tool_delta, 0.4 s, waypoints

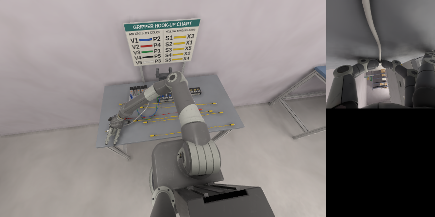R -426 904 339, -63 72 -29, 27 -14 -95, 6, tips 0 -17 157, 30 119 162, 0 12 160, -30 122 160. Base. Camera 1763, 0 86 52, 100 0 0

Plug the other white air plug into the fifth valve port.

R494501490500501500494t500506498i500499500m500490495r500492506 B500500500
